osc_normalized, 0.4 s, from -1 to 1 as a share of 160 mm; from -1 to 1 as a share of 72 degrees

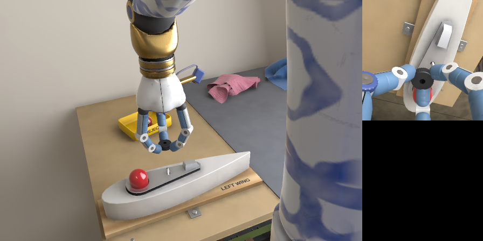R 412 36 972, 1 0 -100, -97 23 -1, 20, tips 0 -18 146, 15 9 146, -15 9 146. Base. Camera -39 167 1306, 80 -30 -52, -38 -92 -5

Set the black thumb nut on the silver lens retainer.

[-0.084, 0.023, -0.066, 0.002, -0.001, 0.021, 0.93, 0.000, 0.000, 0.000, 0.000, 0.000, 0.000, 0.000, 0.000, 0.000, 0.000, 0.000, 0.000]
